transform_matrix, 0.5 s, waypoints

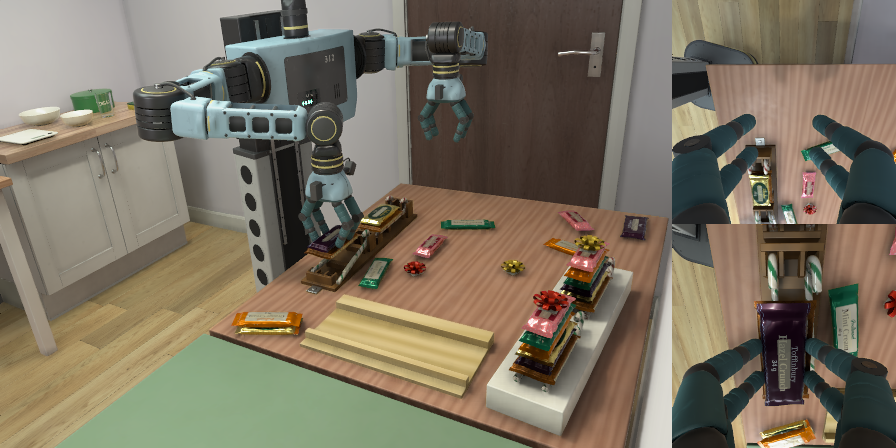R 445 -284 78, -2 -1 -100, 96 26 -3, 38, tips 18 -27 131, 19 27 131, -19 27 131, -19 -27 131. L 403 140 170, 0 -1 -100, 97 24 0, 53, tips 18 34 131, 19 -35 131, -19 -35 131, -19 34 131. Base. Camera 1193 -928 544, -69 60 -41, 68 72 -8
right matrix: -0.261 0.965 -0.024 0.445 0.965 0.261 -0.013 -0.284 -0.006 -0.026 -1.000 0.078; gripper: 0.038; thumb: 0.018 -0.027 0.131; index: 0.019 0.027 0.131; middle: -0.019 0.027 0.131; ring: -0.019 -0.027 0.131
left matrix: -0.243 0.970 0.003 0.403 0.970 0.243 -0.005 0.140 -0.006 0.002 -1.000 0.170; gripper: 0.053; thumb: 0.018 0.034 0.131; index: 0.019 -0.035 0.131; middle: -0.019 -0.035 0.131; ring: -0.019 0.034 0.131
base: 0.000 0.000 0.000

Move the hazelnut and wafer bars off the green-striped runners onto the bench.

right matrix: 0.234 0.972 0.002 0.455 0.972 -0.234 0.005 -0.348 0.006 0.001 -1.000 0.083; gripper: 0.023; thumb: 0.018 -0.019 0.129; index: 0.019 0.014 0.127; middle: -0.019 0.014 0.127; ring: -0.019 -0.014 0.127
left matrix: -0.243 0.970 0.003 0.403 0.970 0.243 -0.004 0.140 -0.005 0.002 -1.000 0.170; thumb: 0.019 0.034 0.131; ring: -0.019 0.035 0.131
